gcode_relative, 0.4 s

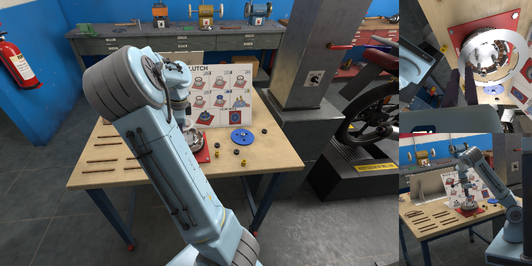R 466 -164 151, -10 7 -99, 81 -57 -13, 11. Head -40 42. Camera 4 131 610, 57 -48 -67, -64 -76 0

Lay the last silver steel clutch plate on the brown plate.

G91 G1 X-19.7 Y-15.4 Z-9.4 A0.7 B0.4 C0.8 S7.6
